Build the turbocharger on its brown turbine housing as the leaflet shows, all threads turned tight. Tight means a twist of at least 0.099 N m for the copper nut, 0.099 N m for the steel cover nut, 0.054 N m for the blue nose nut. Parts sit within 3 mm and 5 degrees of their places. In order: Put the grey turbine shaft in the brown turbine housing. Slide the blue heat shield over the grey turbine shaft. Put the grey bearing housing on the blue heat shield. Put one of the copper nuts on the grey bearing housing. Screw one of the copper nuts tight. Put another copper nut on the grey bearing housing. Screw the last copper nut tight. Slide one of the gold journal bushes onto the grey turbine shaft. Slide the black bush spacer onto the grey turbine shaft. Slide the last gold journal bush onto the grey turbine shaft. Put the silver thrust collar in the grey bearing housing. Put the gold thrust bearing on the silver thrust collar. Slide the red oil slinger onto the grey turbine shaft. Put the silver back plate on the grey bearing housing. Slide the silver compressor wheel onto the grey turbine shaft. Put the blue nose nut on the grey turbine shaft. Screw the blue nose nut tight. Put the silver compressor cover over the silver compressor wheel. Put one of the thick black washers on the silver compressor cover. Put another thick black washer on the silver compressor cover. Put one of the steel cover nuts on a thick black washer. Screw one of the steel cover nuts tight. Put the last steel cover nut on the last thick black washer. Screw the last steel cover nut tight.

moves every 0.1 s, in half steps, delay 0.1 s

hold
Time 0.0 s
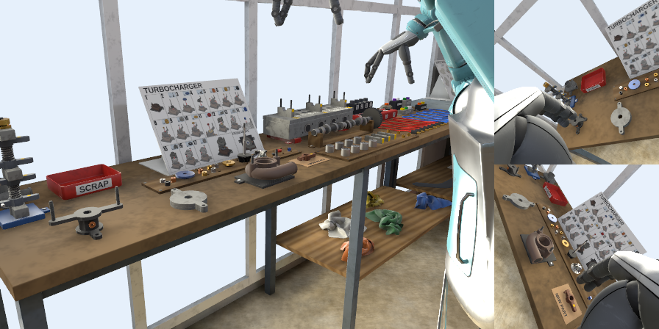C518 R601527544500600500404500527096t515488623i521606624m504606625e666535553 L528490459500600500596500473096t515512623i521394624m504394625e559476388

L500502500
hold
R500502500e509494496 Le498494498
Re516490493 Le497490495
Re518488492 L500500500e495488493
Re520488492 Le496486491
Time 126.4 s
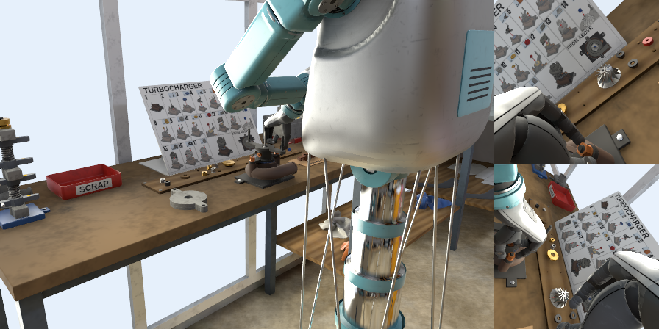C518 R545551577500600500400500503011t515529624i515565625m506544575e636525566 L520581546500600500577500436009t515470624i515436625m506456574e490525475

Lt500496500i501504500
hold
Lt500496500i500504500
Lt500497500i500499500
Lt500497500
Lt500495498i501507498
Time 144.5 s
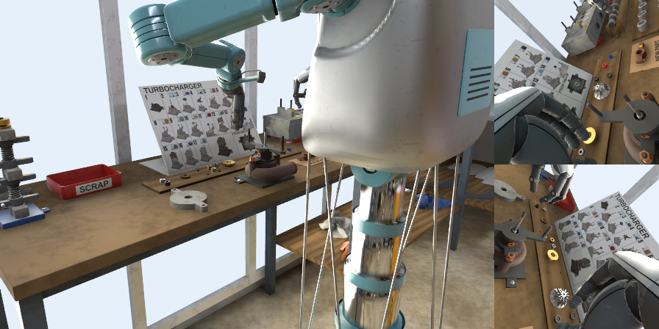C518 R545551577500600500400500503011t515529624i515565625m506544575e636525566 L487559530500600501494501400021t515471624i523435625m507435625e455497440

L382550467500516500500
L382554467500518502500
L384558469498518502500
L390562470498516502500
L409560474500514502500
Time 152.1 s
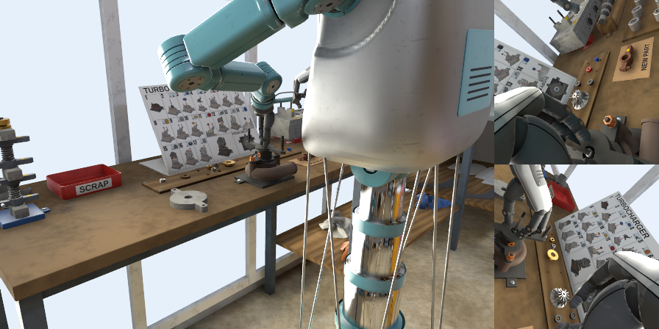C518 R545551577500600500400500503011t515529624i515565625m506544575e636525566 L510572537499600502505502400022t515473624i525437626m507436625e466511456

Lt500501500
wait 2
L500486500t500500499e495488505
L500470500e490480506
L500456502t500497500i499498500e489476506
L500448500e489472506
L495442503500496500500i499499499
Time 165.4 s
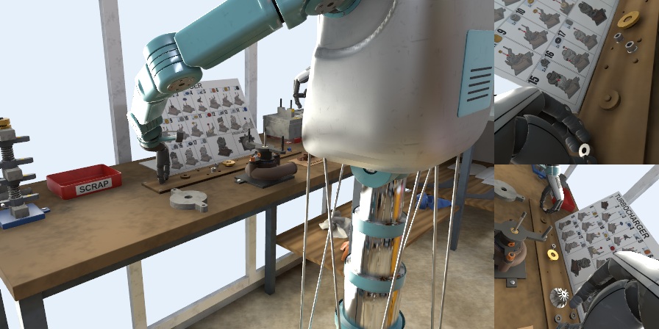C518 R545551577500600500400500503011t515529624i515565625m506544575e636525566 L435595524500600500505500400015t516468625i524438625m506440626e462511445

Lt500494500i500505500m500506500
Lt500497499i500501500m500501499
Lt500493498i499502499m500502498
Lt500491497m500502498
L500500500i499503499
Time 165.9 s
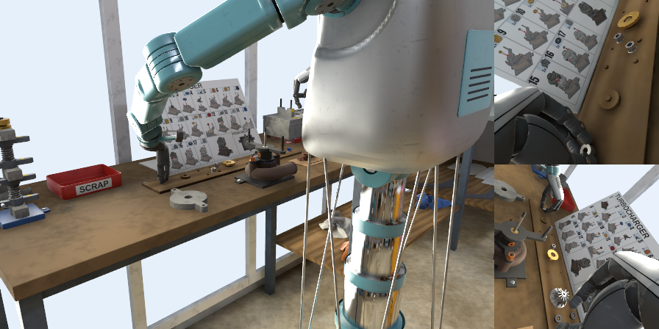C518 R545551577500600500400500503011t515529624i515565625m506544575e636526566 L435595524500600500505500400009t516467625i524442626m506444625e462511445

L500488500i499504499m500504499
L504472501
L525460505
L553454511e474446486
L581450513e474438488
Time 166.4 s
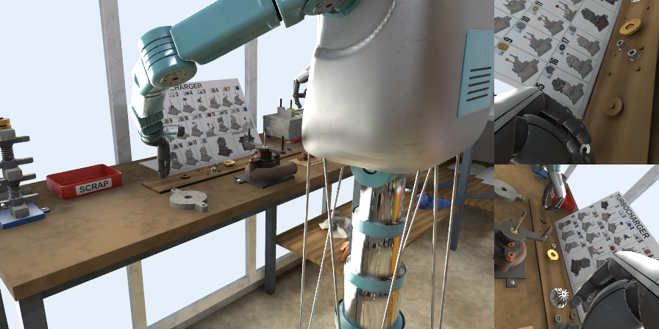C518 R545551577500600500400500503011t515529624i515565625m506544575e636525566 L439589525500600500505500400007t515465625i524442626m507444626e457503442

L601446516498500500500e482456488
L615446519
L616442521
L618442523
L618440523
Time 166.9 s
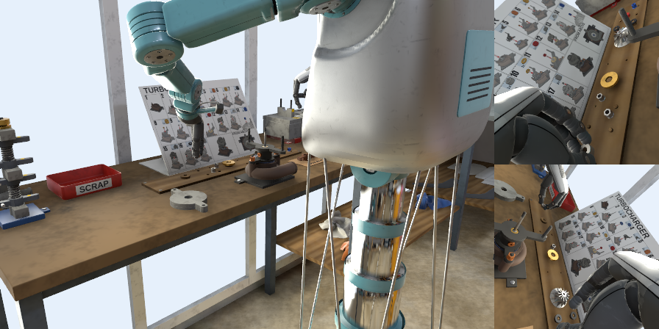C518 R545551577500600500400500503011t515529624i515565625m506544575e636526566 L464576529499600500505500400007t515465625i524442626m507444626e455498440

L618442521
L618442521e509500545
L614444521e514498558
L608446519e517500563
L588458517e518502557
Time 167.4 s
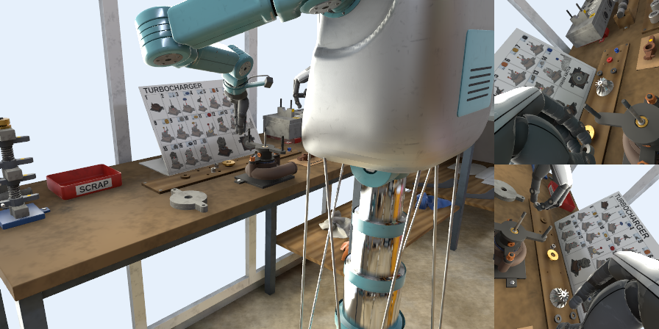C518 R545551577500600500400500503011t515529624i515565625m506544575e636525566 L495560535500600500505500400007t515465625i524442626m507444626e457499449

L565474512e517502545
L536496506
L514514501
L502516500
hold
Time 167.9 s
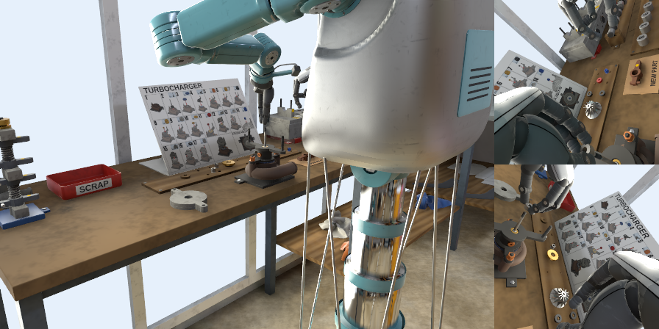C518 R545551577500600500400500503011t515529624i515565625m506544575e636525566 L510555537500600499505499400007t515465625i524442626m507444626e461500459

L500502500
hold
hold
L500504500502500500500t502493498i499505498
L500510498
L500516498502500500500
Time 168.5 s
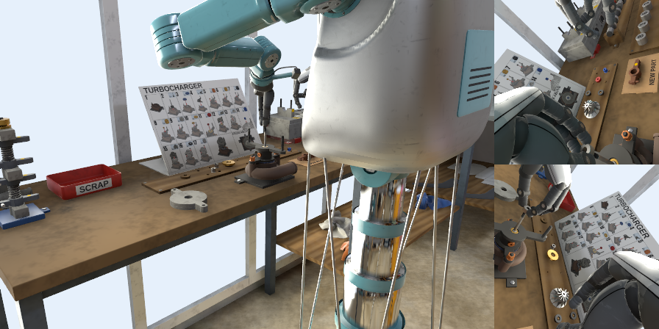C518 R545551577500600500400500503011t515529624i515565625m506544575e636525566 L510557537500600500505500400007t515465625i524442626m507444626e462501459

L500520498
L500532500
L500544500
L500548500
L500542500
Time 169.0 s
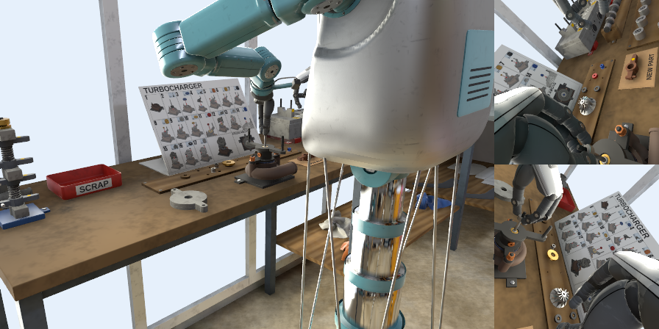C518 R545551577500600500400500503011t515529624i515565625m506544575e636525566 L510564537500600501505501400007t516466625i524442625m507445626e463506458

L500530500
L500520498e502504500
L500510500
hold
hold
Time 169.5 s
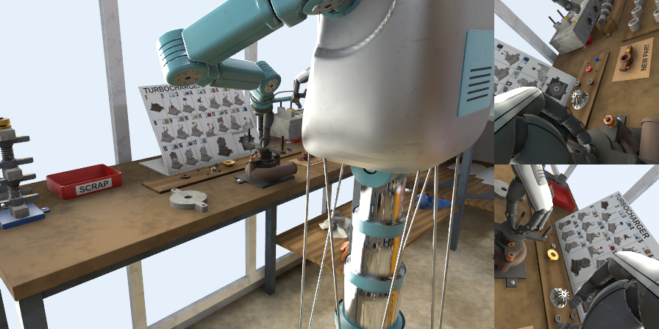C518 R545551577500600500400500503011t515529624i515565625m506544575e636526566 L510572537500600501505501400007t516466625i524442625m507445626e464509457

Lt500494498i500503499
Lt500498500i500501500m500501500
Lt500501500i500499500m500499500
Lt500501500
Lt500502500i500498500m500498500
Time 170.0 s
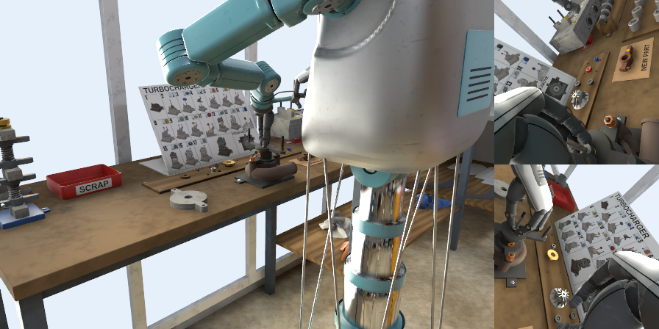C518 R545551577500600500400500503011t515529624i515565625m506544575e636525566 L510572537500600501505501400009t516467625i524441626m507444626e464509457

Lt500502500i500498500m500497500
Lt500505500i500495500m500493500
Li500494500m500491499
Lt500502500i500496500m500494500
Lm500497500
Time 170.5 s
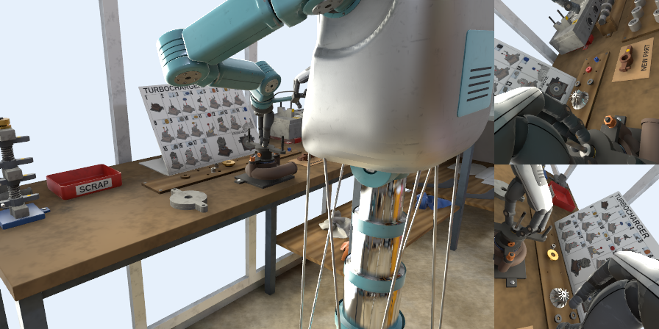C518 R545551577500600500400500503011t515529624i515565625m506544575e636525566 L510572537500600501505501400020t516471625i524436625m507437626e464509457

hold
L500490500
L500476500
L498460500
L498452500
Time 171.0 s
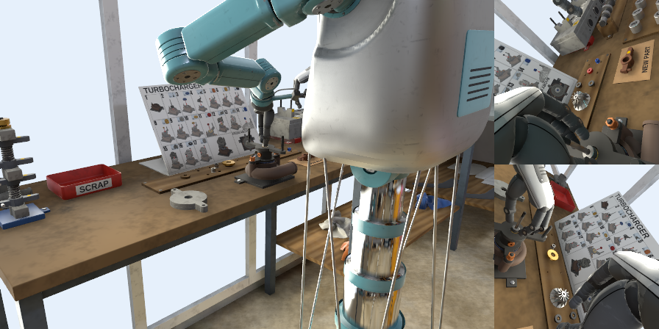C518 R545551577500600500400500503011t515529624i515565625m506544575e636525566 L510568537500600501505501400022t516472625i524435625m507434626e463507457

L498448502
L497448505t499501500i500499500
L479462522t499507500i500494500m500494500
L457480540t500512500i500488500m500488500e494472511
L436500560t500514500i500487500m500487500e499476516
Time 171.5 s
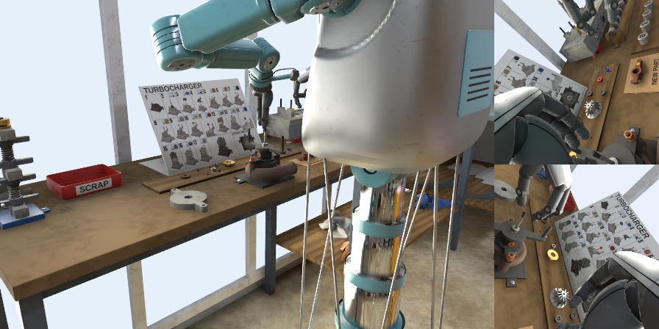C518 R545551577500600500400500503011t515529624i515565625m506544575e636525566 L508557539499600501505501400025t515473625i524433625m507433626e461501459

L421516571e506486522
L419538573e514500530
L426558568500498500500
L439580554
L455596539
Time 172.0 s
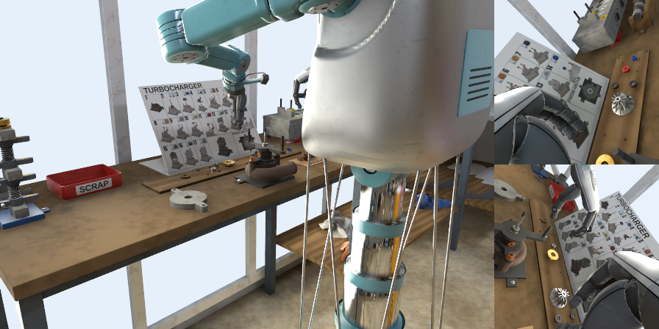C518 R545551577500600500400500503011t515529624i515565625m506544575e636526566 L489563556500600500506500400051t515487625i524420625m507420626e464499466

L470594524
L483582515
L492562509
L499540504
L500520500
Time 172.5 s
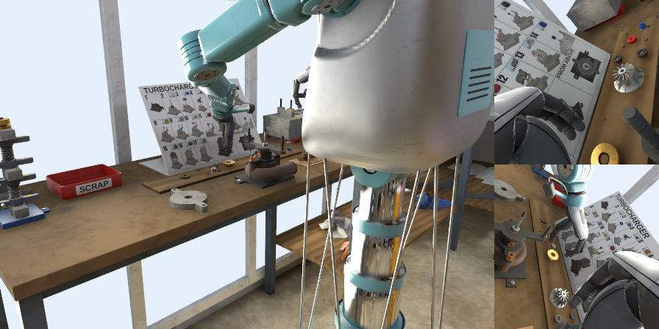C518 R545551577500600500400500503011t515529624i515565625m506544575e636525566 L481585563500600500506500400052t515487625i524420625m507420626e473509473

hold
hold
hold
L502508500
L502518498
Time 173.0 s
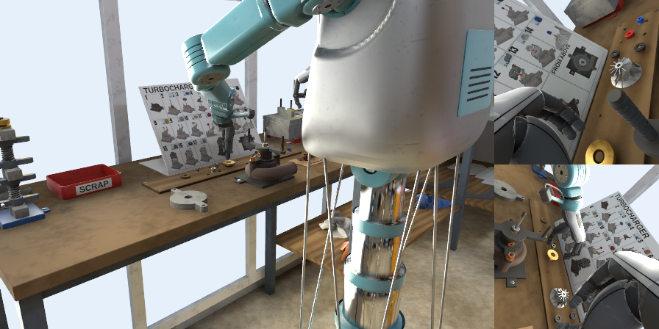C518 R545551577500600500400500503011t515529624i515565625m506544575e636525566 L481587563500600501506501400052t515487625i524420625m507420626e475510473

L502526498
L502528500498500500500
L504524501e514504511
L502518500t500496500i500503500m500504500
L500508500t500493500i500505500m500506500
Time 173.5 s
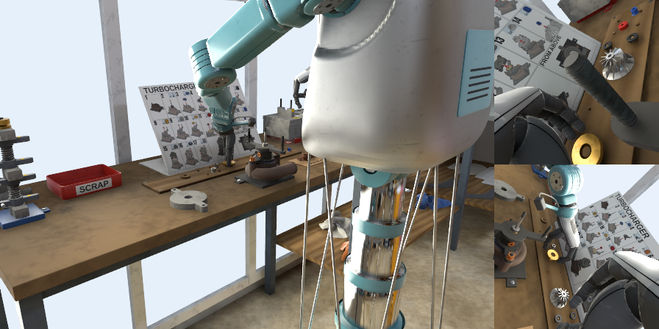C518 R545551577500600500400500503011t515529624i515565625m506544575e636525566 L482594563500600500506500400051t515486625i524421625m507421626e478513475

Li500505500
L498500500t500494500i500505500m500506500
Lt500495500i500505500m500506500
Lt500495500i500505500m500506500
Lt500498499i500501500m500502499
Lt500493498i499502499m500502498
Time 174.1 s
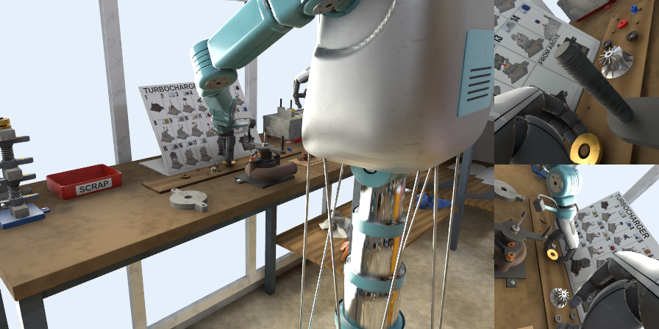C518 R545551577500600500400500503011t515529624i515565625m506544575e636525566 L482595563500600500506500400036t515480625i524428626m507429626e479513475

Lt501489498i499503499m500504498
hold
L500498500t500491499
L500486500
L500470500
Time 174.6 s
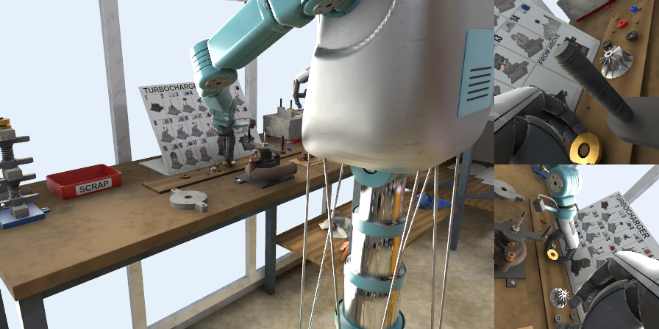C518 R545551577500600500400500503011t515529624i515565625m506544575e636525566 L482595563500600500506500400035t515478625i524427625m507428625e479513475

L505450497
L510432492
L516408485
L521388480e453446473
L525378477e456438476
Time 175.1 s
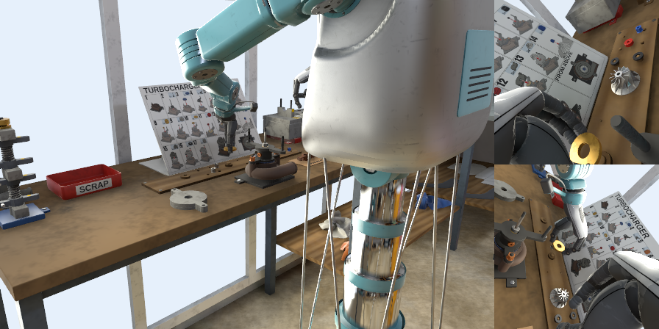C518 R545551577500600500400500503011t515529624i515565625m506544575e636525566 L484579561500600500506500400035t515478625i524427625m507428625e470507470

L531382472500502498500e462440477
L551410454
L572442434
L584474424498500500500
L581498427
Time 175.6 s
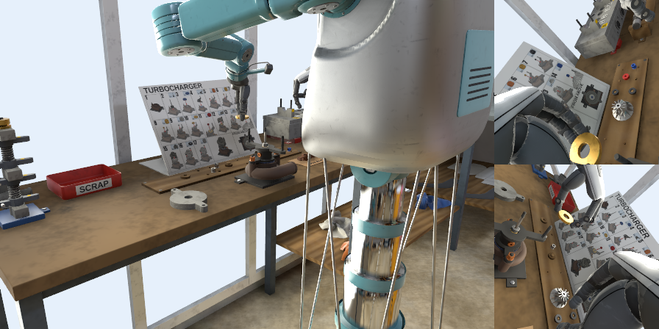C518 R545551577500600500400500503011t515529624i515565625m506544575e636525566 L495553550500600501505501400035t515478625i524427625m507428625e461495462

L564514442e501518488
L543518462e503514495
L523522480
L508522493
L500514498
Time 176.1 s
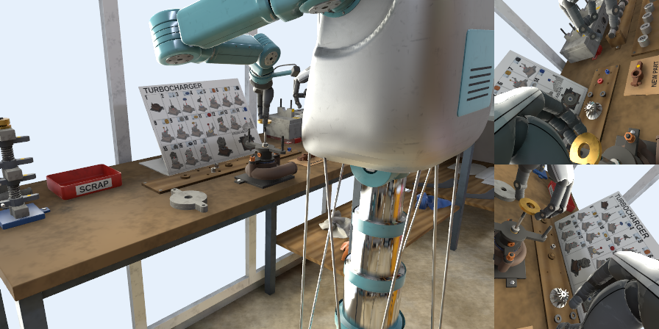C518 R545551577500600500400500503011t515529624i515565625m506544575e636525566 L510556537500600500506500400035t515478625i524427625m507428625e461499459

L500506500
hold
hold
L502504500
L504512501
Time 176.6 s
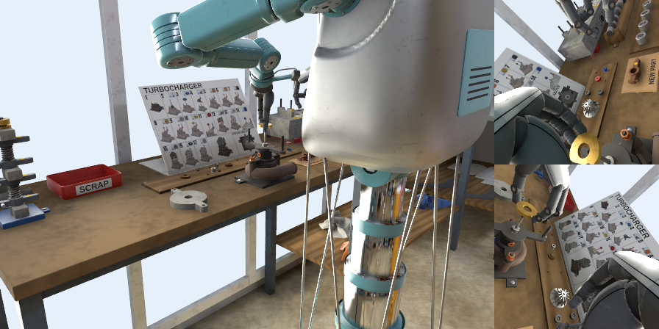C518 R545551577500600500400500503011t515529624i515565625m506544575e636525566 L510558537500600500506500400035t515478625i524427625m507428625e461500459

L502524500
L500534500
L500544500
L500546500
L500536500
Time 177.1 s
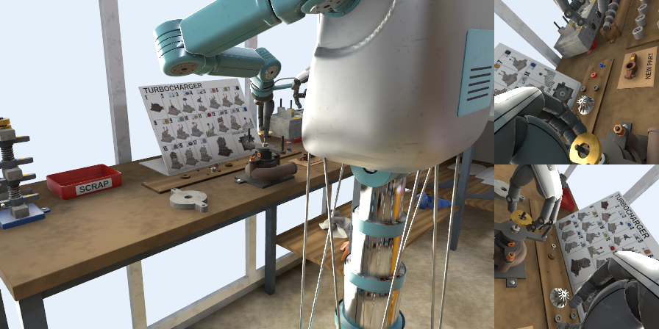C518 R545551577500600500400500503011t515529624i515565625m506544575e636525566 L511566537500600500505500400035t515478625i524427625m507428625e464506458

L500524500
L500516500
L500514500
L500508500
Lt501492498m499505499
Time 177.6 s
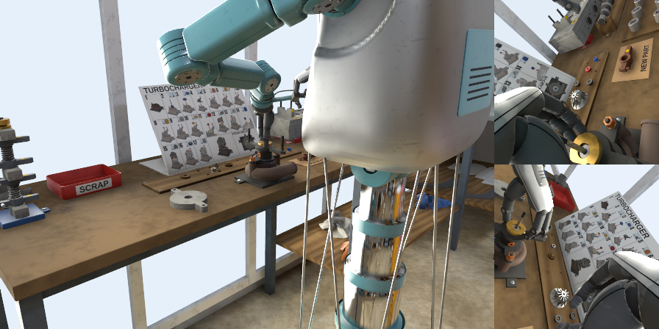C518 R545551577500600500400500503011t515529624i515565625m506544575e636525566 L510572537500600500505500400035t515478625i524427625m507428625e465509458

hold
hold
hold
hold
hold
Rt500495502i499506502
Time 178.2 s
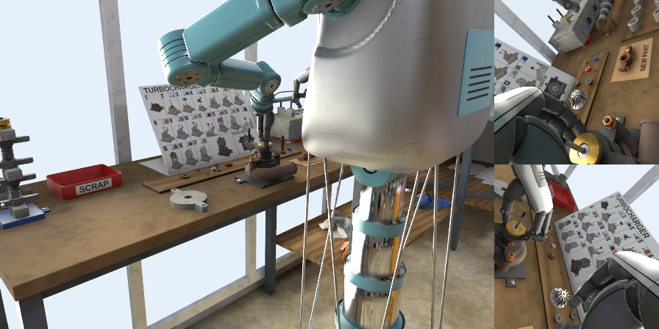C518 R545551577500600500400500503011t515529624i515565625m506544575e636525566 L511572537500600500505500400035t515478624i524427625m506429625e465509458

Rt500483503i499519503
Rt500470501i500528501
Rt500467498i500531497
Rt500474496i501523496
Rt500486497
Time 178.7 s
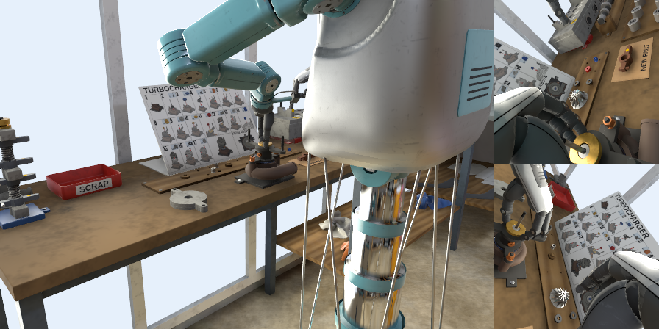C518 R545551577500600500400500503059t515497625i515598626m506544574e636525566 L510572537500600500505500400035t515478624i524427625m506429625e465509458

hold
hold
Rt500507501i500497501 Lt500494499m500503499
Rt500511501i499492501 Lt500498500i500501500m500501500
Rt500512501i500487501 Lt500501500i500499500m500499500
Rt500510499i500490500 Lt500501500i500498500m500498500
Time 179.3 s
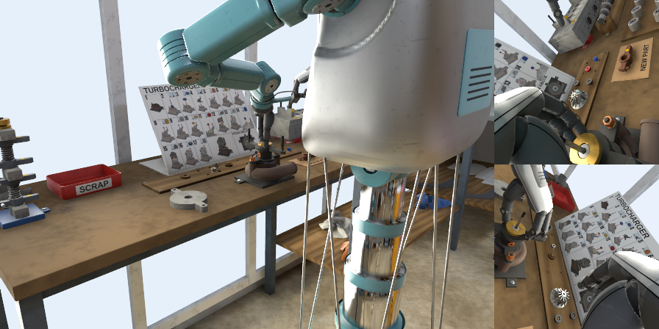C518 R545551577500600500400500503060t515496624i515598626m506544574e636525566 L510572537500600500505500400036t515479624i524427625m506429625e465509458

Rt500511493i500494498 Lt500501500i500497500m500497500
Rt500513485i500493490 Lt500502500i500497500m500497500
Rt501511484i501489482 Lt500506500i500495500m500493500
Rt501509488i501490484 Lt500505500m500492500
Rt501511495i501491491
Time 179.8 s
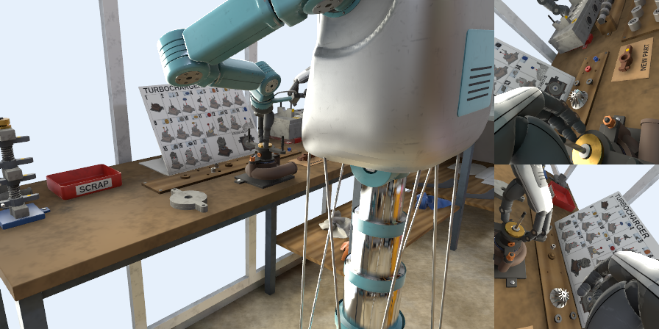C518 R545551577500600500400500503032t516515610i516580613m506544574e636525566 L510572537500600500506500400046t515483625i524422625m506423625e465509458

Rt500506499i500497500 Lm501496500
Rt500502499i500496499m500500499
Rt500498499m500499500 Lm500501500
Rt501501500i501494499m500499500 Lm500502500
Rt500502500m500500501
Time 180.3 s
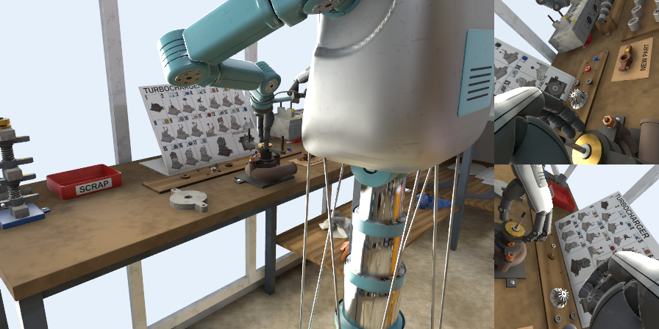C518 R545551577500600500400500503022t516521606i517573607m506543574e636525566 L510572537500600500506500400051t515486624i524421625m506419625e465509458

Rm500501500
Rt500500499 Lm500501500
Rt500503499i500497499m500500498
Rt500499500i500499500m500499500
R500502502t500502500i500497499m500500499 L500498500
R496508507500506500500i500502500m500500501 L500486500e493486505
R491518514500512500500 L500472500
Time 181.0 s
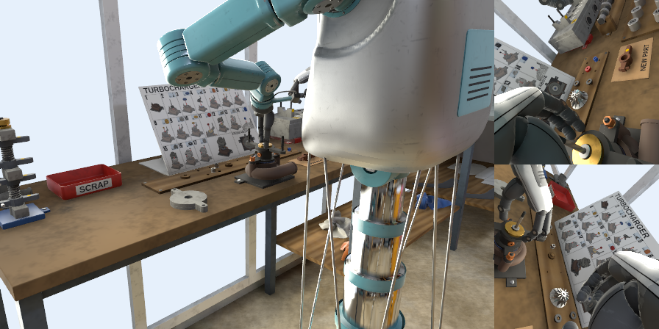C518 R545551577500600500400500503016t517524606i517567607m506543573e636525566 L510572537500600500505500400050t515486624i524421625m507421625e465509458

R484534527500520500500 L500458500
R475548542500530500500 L498446500
R468562554500540500500 L497444497
R462572563502546500500 L490448492
R461576567502550500500 L465462474500502500500
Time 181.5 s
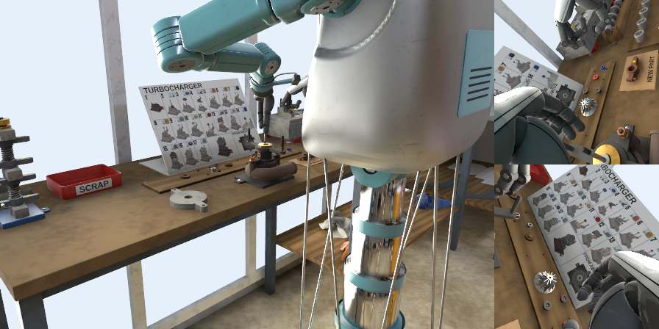C518 R539563588500600499404500529016t517525606i517569607m506543574e630531563 L510559537500600500506500400050t515486624i524421625m507421625e462502458

R461576567502550500500 L438476454500504500500e466464431
R459574565502550500500 L415484437500506500500e461458404
R462574561502546500500 L403488426498506500500e467458387
R471570549502536500500 L400490421498506500500e477458378
R480560535502524500500 L400488423500506500500e490456385
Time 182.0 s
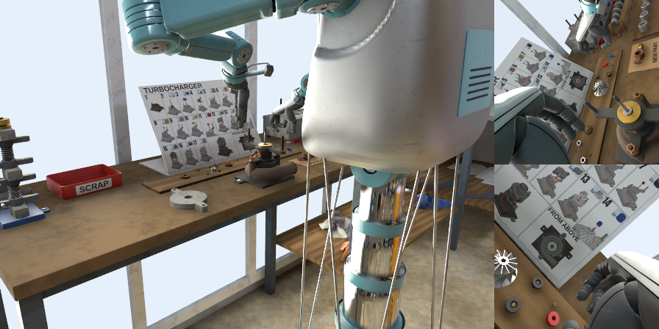C518 R528584604500600499426501567016t517525606i517569607m506543574e613538557 L490553522500600500501500400050t515486624i524421625m507421625e454493439

R490546518502514500500 L409490429500506500500
R497532505 L419490440498504500500
R500518500 L442492457498504500500
L465496472
L482500488
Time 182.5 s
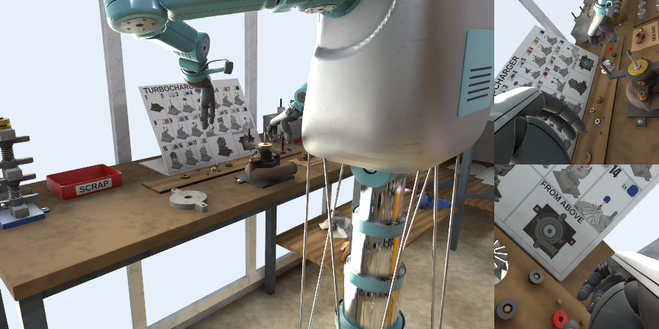C518 R527593608500600500432500573016t517525606i517569607m506543574e606539554 L469551505500600500497500400050t515486624i524421625m507421625e454483413

hold
hold
L502500500
R500502500
R500508500
R500518500
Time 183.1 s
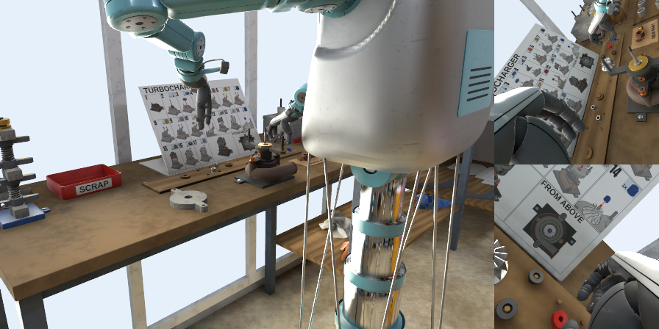C518 R527593608500600500432500573016t517525606i517569607m506543574e606539554 L468551505500600500497500400050t515486624i524421625m507421625e454483412

R500524498
R500528498
R502524498
R502518500t501502500i500498500
R500510500t501504500i500495500
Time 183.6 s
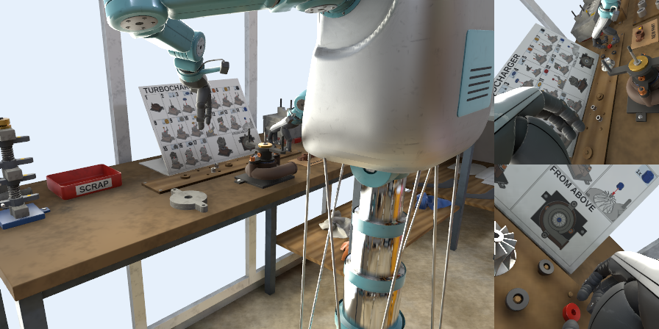C518 R527599607500600500432500573016t517525606i517569607m506543574e605540553 L468551505500600500497500400050t515486624i524421625m507421625e454483412

hold
Ri500495500
R500500500t500502500i501495500
Ri501495500
Rt500502500i501495500
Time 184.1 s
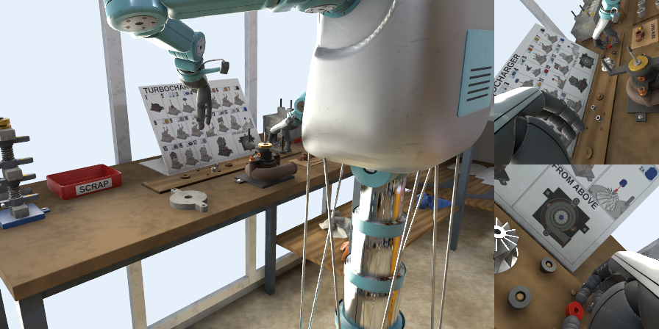C518 R527600607500600500432500573008t518530606i518562608m506543574e605540553 L468551505500600500497500400050t515486624i524421625m507421625e454483412

Rt500499500i499500500
Rt500501499i500499499m500500499
Rt500502499i500498498m500500497
R500498500
R500486500t500503499i500496499m500500497
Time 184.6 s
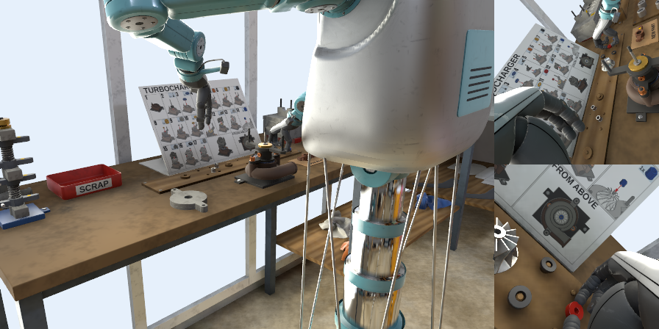C518 R527600607500600500432500573007t518531606i518561607m506543572e605540553 L468551505500600500497500400050t515486624i524421625m507421625e454483412

R498472498500498500500m500500497
R494462478500494500500i501496499m500500497
R490456453500486500500m500500497
R481450424498478500500
R476444403498472500500m500500497
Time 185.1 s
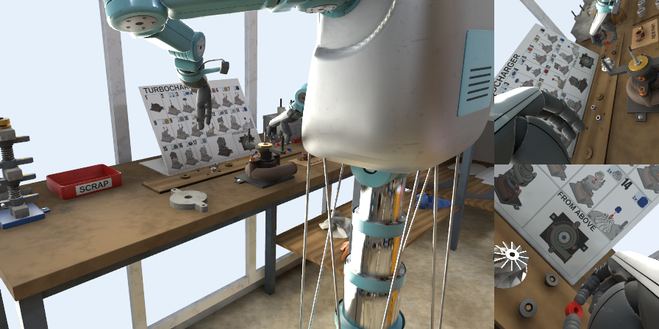C518 R525591600500600500427500568006t518532606i518561608m506544568e608540553 L468551505500600500497500400050t515486624i524421625m507421625e454483412

R474442392500468500500
R473442390500468500500
R471442387498468500500m500501498
R471440387498468500500
R471440389498468500500
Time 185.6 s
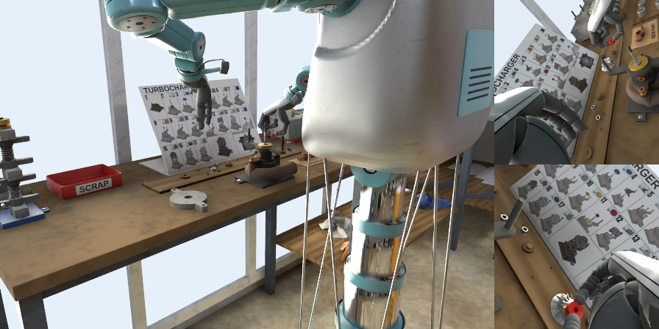C518 R517574568500600500409500542006t518532606i518561608m506544564e609542549 L468551505500600500497500400050t515486624i524421625m507421625e454483412

R473442390500468500500
R474444392500468500500
R474448400498470500500
R478460422498476500500
R485476446498484500500e474492507
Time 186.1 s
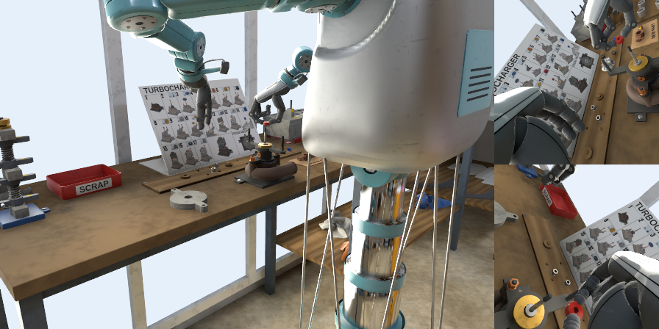C518 R511561543500600500401500517006t518532606i518561608m506545564e601543546 L468551505500600500497500400050t515486624i524421625m507421625e454483412

R494500472498492500500e492494510
R498514491
R500514498
R500506500500500500500
hold
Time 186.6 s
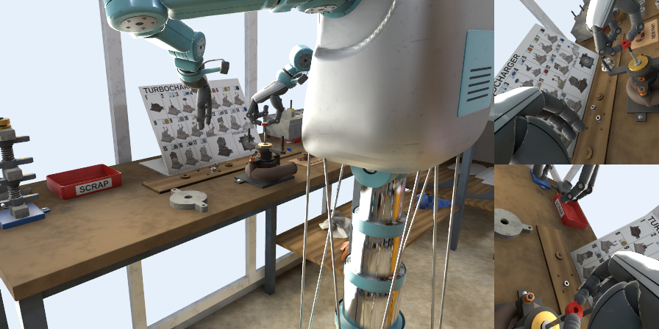C518 R510561538500600500401500512006t518532606i518561608m506545564e599542547 L468551505500600500497500400050t515486624i524421625m507421625e454483412

hold
R504504501
R506506501
R504512501
R502516500
R500528500
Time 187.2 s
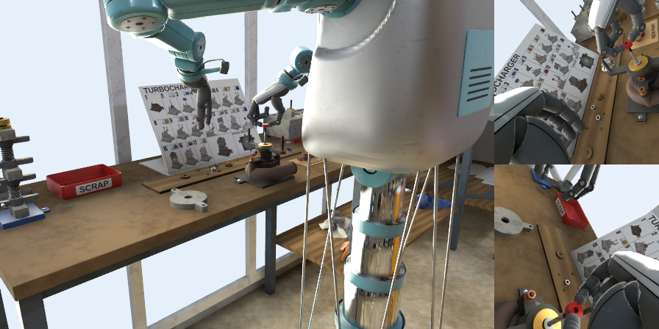C518 R510562538500600500401500512006t518532606i518561608m506545564e600542546 L468551505500600500497500400050t515486624i524421625m507421625e454483412

R500538500
R500542500
R500538500
R500528500
R500516500
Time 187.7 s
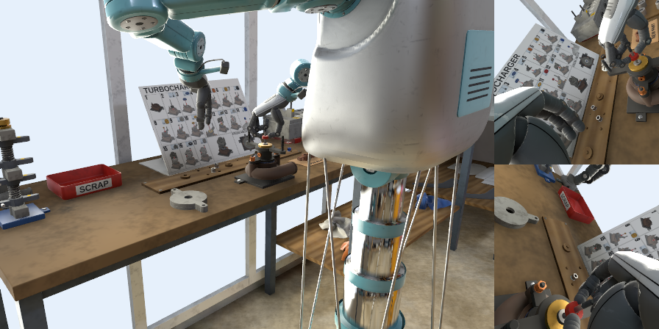C518 R510572538500600500401500512006t518532606i518561608m506545564e604544544 L468551505500600500497500400050t515486624i524421625m507421625e454483412

R500508500
hold
hold
hold
Rt500501500i500497499 Lt500506500i500494500m500494500
Rt501500500i500499500 Lt500511500i500489500m500489500
